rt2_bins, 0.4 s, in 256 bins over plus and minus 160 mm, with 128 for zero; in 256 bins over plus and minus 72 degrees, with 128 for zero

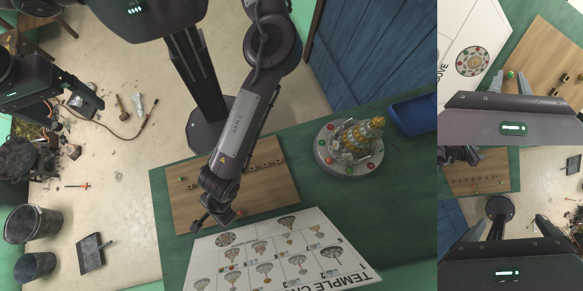R 363 -201 456, 0 0 -100, 0 -100 0, 110. L 600 -46 45, 17 -30 -94, -87 -50 0, 30. Base. Camera 640 101 778, -35 -10 -93, 23 95 -19

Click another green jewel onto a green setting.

0 128 128 128 128 128 128 0 127 129 114 128 128 128 184 128 128 128
